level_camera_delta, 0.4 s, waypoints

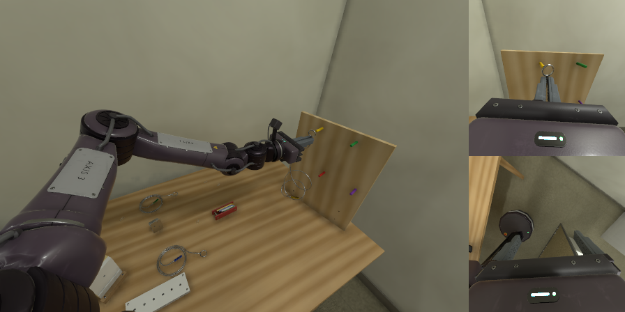R 595 202 -79, 0 100 0, 88 0 -47, 110. L 243 347 541, 90 3 44, 44 1 -90, 4. Base. Head 28 37. Camera 1461, 0 61 80, 100 0 0

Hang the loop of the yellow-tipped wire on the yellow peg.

R500500500 L520507518500500500497 B500500500
